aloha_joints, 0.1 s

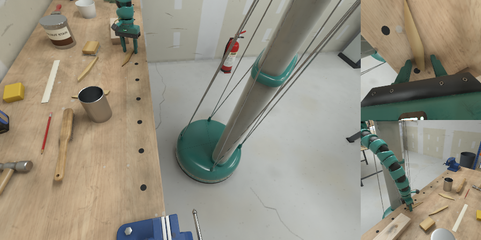R joints 2 33 -31 -13 22 -14 107, 536 182 894, -5 11 -99, 91 42 0, 49. Torso joints 834. Camera -118 726 1406, 30 -51 -80, -82 -56 6
[0.041, 0.582, -0.537, -0.228, 0.390, -0.237, 1.873, 0.45, 0.834]

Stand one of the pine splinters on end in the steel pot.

[0.048, 0.585, -0.543, -0.228, 0.398, -0.237, 1.872, 0.08, 0.834]
